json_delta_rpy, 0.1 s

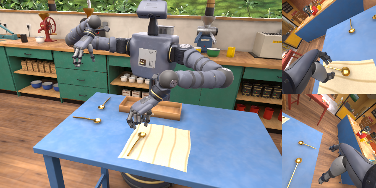R 466 -184 251, 0 0 -100, 100 0 0, 96, tips 15 -12 123, 24 105 124, 6 106 125, -10 40 66, -22 39 60. L 607 239 86, 0 0 -100, -72 70 0, 34, tips 15 -22 124, 24 -71 125, 6 -71 125, -10 -40 66, -21 -39 60. Base. Camera 1194 577 533, -79 -45 -42, -51 86 2

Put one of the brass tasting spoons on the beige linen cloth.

{"left": {"position": {"x": 0.8, "y": -0.4, "z": 0.1}, "rotation": {"roll": 0.0, "pitch": 0.0, "yaw": -4.2}}}
